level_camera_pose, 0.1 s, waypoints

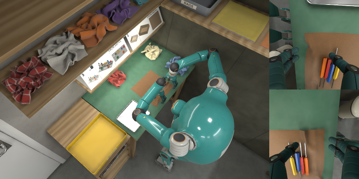R 319 1382 877, 0 100 -1, 78 -1 -62, 81, tips 0 -51 146, 12 47 146, -12 48 147. L 210 1379 736, 2 100 -1, -79 2 62, 82, tips 0 49 146, 12 -49 146, -12 -49 147. Base. Camera 1422, 1 86 51, 100 -1 0
R580845469500600499578499438081t500500500i500500500m500500500 L553845434502600499421502562082t500500500i500500500m500500500 B500500500

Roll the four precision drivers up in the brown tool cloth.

R580845469501600499579499438072t500505500i500495500m500494500 L553845433501600499421501562074t500498500i500505500m500505500
